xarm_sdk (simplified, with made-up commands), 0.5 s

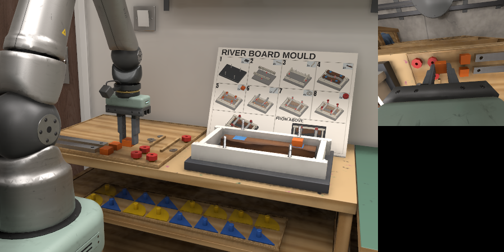R 439 35 59, 1 0 -100, 1 100 0, 27. Base. Camera -430 -472 375, 90 35 -27, 36 -93 2
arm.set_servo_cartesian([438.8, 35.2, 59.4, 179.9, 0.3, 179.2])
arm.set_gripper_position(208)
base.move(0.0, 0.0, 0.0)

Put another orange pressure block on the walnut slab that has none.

arm.set_servo_cartesian([452.4, -90.6, 109.3, 179.9, 0.2, 179.1])
arm.set_gripper_position(0)
base.move(0.0, -0.3, 0.0)
